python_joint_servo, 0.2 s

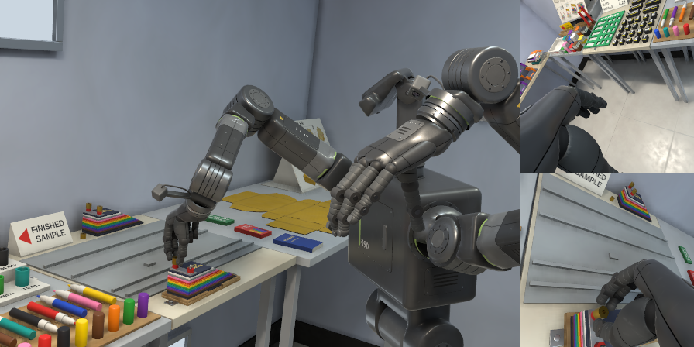R joints 131 12 -125 94 102 -95 145, 499 -133 92, 0 -1 -100, 21 -98 1, 17, tips 15 31 124, 24 63 126, 6 63 125, -10 41 65, -22 39 59. L joints 20 112 24 88 110 -89 7, 382 495 353, 0 0 -100, -100 0 0, 96, tips 15 12 123, 21 -106 124, 4 -106 125, -13 -107 122, -28 -104 102. Torso joints 212. Base. Camera 788 1195 556, -32 -93 -19, -95 31 10
right.servo_j([2.278, 0.213, -2.190, 1.637, 1.782, -1.662, 2.536])
right.gripper.move(0.017)
right.move_thumb(0.015, 0.031, 0.124)
right.move_index(0.024, 0.063, 0.126)
right.move_middle(0.006, 0.063, 0.125)
right.move_ring(-0.010, 0.041, 0.065)
right.move_little(-0.022, 0.039, 0.059)
left.servo_j([0.342, 1.959, 0.414, 1.530, 1.925, -1.546, 0.115])
left.gripper.move(0.096)
left.move_thumb(0.015, 0.012, 0.123)
left.move_index(0.021, -0.106, 0.124)
left.move_middle(0.004, -0.106, 0.125)
left.move_ring(-0.013, -0.107, 0.122)
left.move_little(-0.028, -0.104, 0.102)
torso.move(0.212)
base.move(0.000, 0.000, 0.000)

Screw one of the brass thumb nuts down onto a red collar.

right.servo_j([2.306, 0.287, -2.174, 1.782, 1.622, -1.557, 2.351])
right.move_middle(0.006, 0.062, 0.125)
right.move_ring(-0.010, 0.040, 0.066)
right.move_little(-0.022, 0.040, 0.059)
